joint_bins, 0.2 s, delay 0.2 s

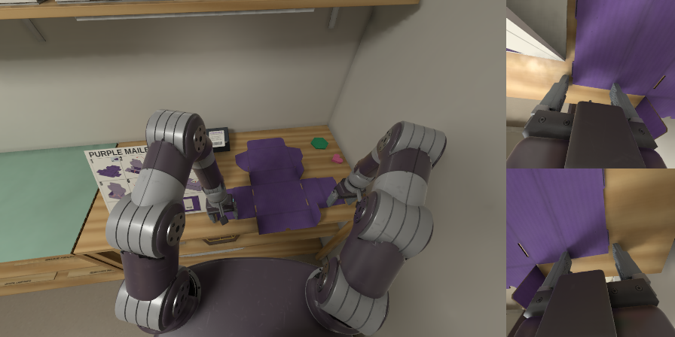R joints 28 41 21 94 7 26 -43, 412 -365 15, -1 7 -100, 14 -99 -7, 80. L joints -11 32 24 116 23 12 -4, 344 113 16, -7 -7 -100, 14 -99 6, 79. Torso joints 706. Base. Head 0 52. Camera 15 -1 755, 62 0 -79, 0 -100 0

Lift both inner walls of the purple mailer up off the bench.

127 125 128 131 128 128 129 216 126 125 129 129 132 128 126 216 128 128 128 128 128 128
